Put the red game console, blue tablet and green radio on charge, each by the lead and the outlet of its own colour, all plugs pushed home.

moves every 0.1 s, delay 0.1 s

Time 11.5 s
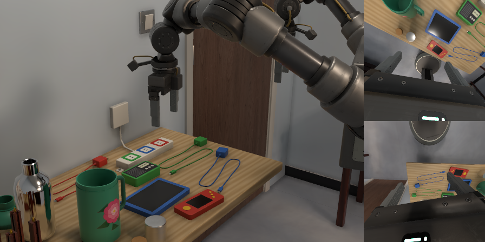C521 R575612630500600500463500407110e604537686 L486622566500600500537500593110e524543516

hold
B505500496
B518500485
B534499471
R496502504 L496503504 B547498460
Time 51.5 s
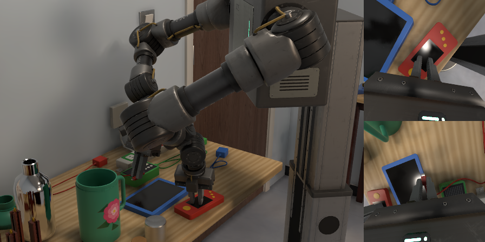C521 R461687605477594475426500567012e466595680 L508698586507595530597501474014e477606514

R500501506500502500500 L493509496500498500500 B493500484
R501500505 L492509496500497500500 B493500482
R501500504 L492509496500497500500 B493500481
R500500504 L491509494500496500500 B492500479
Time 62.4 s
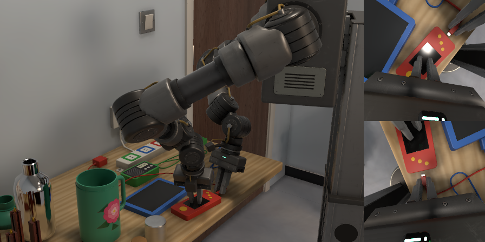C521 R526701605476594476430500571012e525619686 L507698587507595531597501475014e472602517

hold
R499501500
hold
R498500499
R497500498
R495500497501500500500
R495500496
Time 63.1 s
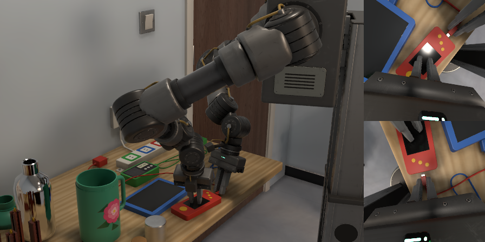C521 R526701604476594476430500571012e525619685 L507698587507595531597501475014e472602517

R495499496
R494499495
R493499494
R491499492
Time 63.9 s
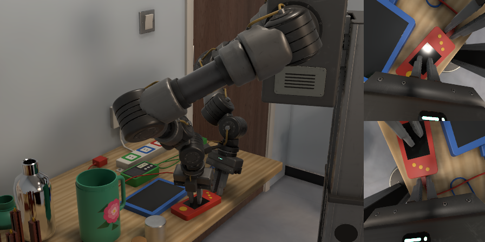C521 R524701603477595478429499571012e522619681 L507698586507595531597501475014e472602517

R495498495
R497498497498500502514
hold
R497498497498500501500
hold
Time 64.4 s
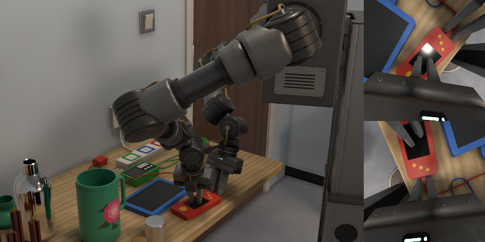C521 R524700602476594477429499571022e522619681 L507698586507595531597501475014e472602517

hold
R499494500 L501505501
R498488500 L501499501
R498478500 L501490501
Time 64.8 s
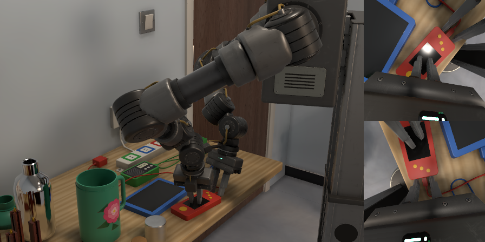C521 R523700602476594477430500571026e522619682 L507698586507595531597501475014e472602517

R500473500 L501479501
R501474499 L500472500e490480500
R501482499 L500473499e490479502
R500491500 L500479499
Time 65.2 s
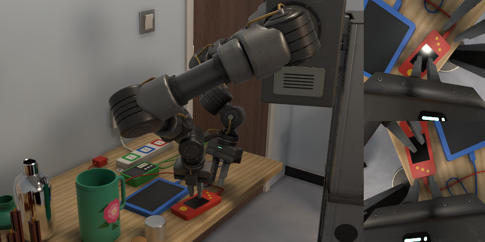C521 R523690602476594476429500571026e518615680 L507692587507595532597501476014e470598517

L500486500
L500493500
hold
L500500500
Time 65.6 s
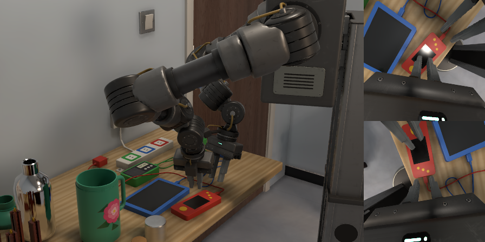C521 R523688602476594476429500571026e516614678 L507685587508595532597500476014e468593518

hold
hold
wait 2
R501500500
hold
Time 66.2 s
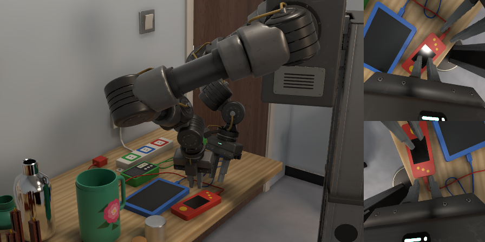C521 R523688602476594476429500571026e516614678 L507685587508595531597500475014e468593518

hold
hold
R500497507502500499534
R499494517504500497500
R497491531507499494500e483473504
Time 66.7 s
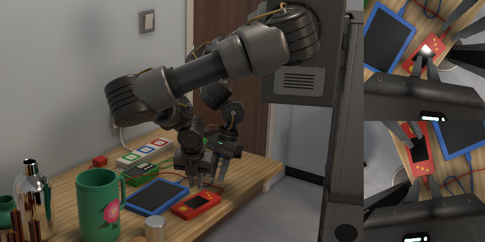C521 R523687604477595478429499571026e515613678 L507685587508595531597500475014e468593518

R497489542510499491500e476459507
R496488551512499490500e478455514
R495488556512499489500
R495491558512499489500
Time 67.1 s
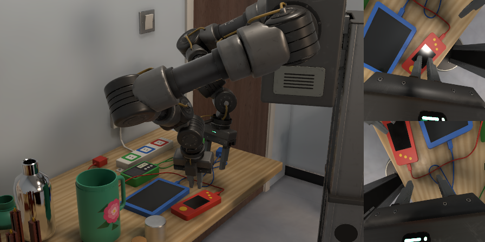C521 R522683620488599490428498570060e508600681 L507685586508595532597500475014e468593518

R495493558511499490500e498462527
R496495558511499491500e500465524
R495495558511499491500e505471526
R495497557511499490500e510480526
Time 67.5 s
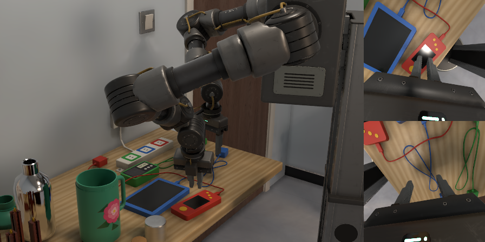C521 R520680646503600507427497568060e508584695 L507685587508595531597500475014e468593518

R495499558510499490500e511483523
R495501558510499490500
R495502558511499490500
R495504557511498490500
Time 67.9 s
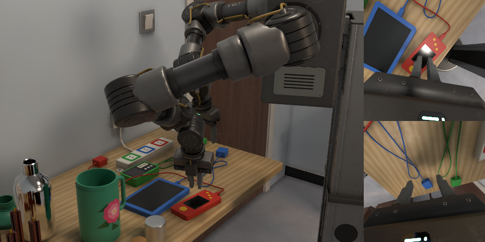C521 R518680669516597520426498567060e512578703 L507685587508595531597500475014e468593518

R495506556511498490500
R496510557512499489500
R496513555512499489500
R497517551511499489500
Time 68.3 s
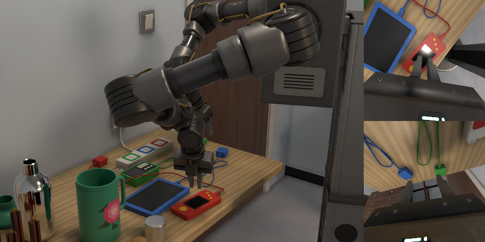C521 R517683689528590533425499566060e514578705 L507685586508595532597500475014e468593518

R496519545510499491500
R497518532507499495500
R497514521504499498500
R499508509
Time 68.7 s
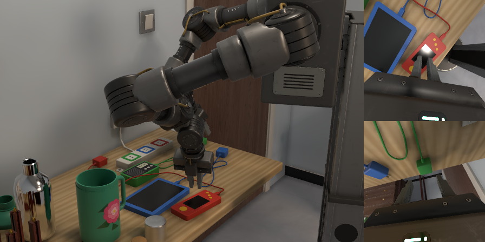C521 R515690706537582543424500565060e513585701 L507685587508595531597500475014e468593518

hold
R500501500500500500500
hold
hold
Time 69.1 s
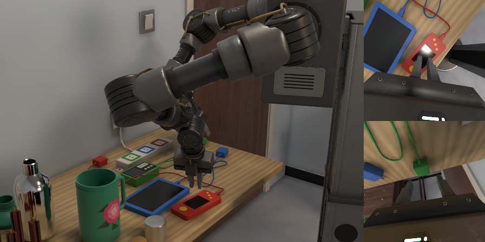C521 R515691706537582544424500565060e513585701 L507685587508595531597500475014e468593518

hold
R500504499
R500508499500500500489
R500515499
R500518499500499501500
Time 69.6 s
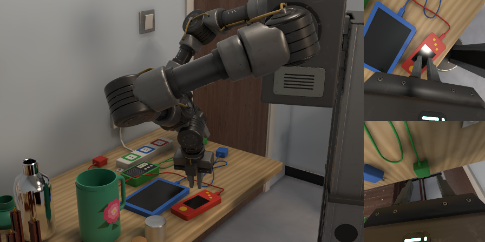C521 R515693706537582544424500565060e513587700 L507685587508595531597500475014e468593518

R500518499
R500514499
R500509499
R500505499
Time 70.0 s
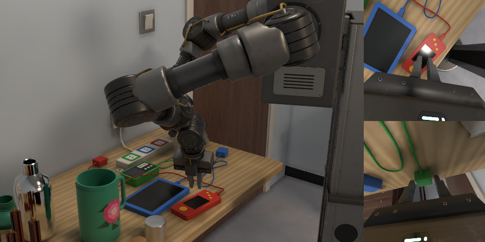C521 R515699706537582544423500564049e513592697 L507685587508595531597500475014e468593518

R500502500500500500500
hold
hold
R500499500500500500460
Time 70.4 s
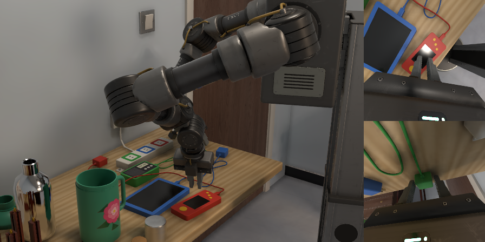C521 R515701706537582544423500564049e513593697 L507685587508595531597500475014e468593518

R500499500500500500460
R500500500500500500460
R500500499500500500460
R500500499500500500490
R500500500500500500490
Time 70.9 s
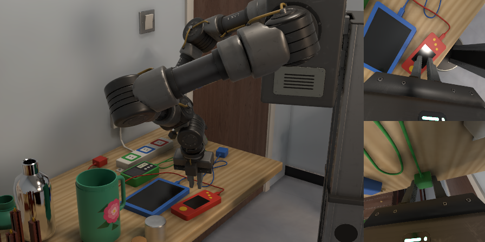C521 R515701706537582544423500564037e513593697 L507685586508595531597500475014e468593518

R500500500500500500490
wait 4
R500495500
R499489500e498489503
R497481498498500502500e499480510
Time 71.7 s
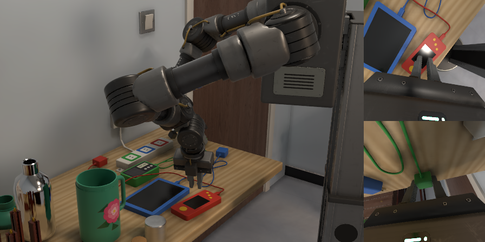C521 R515699706537582544423500564037e513591697 L507685587508595531597500475014e468593518

R494474494495500504500
R489470489491500507500
R485469484488500508500
R482471480485500510500
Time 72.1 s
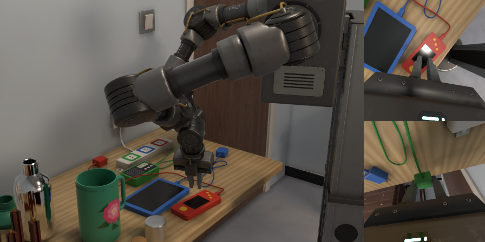C521 R512690703530588537423500564037e514582703 L507685586508595531597500475014e468593518

R479473477484500511500
R478476474484500512500
R478478472483500512500
R478480471483500512500
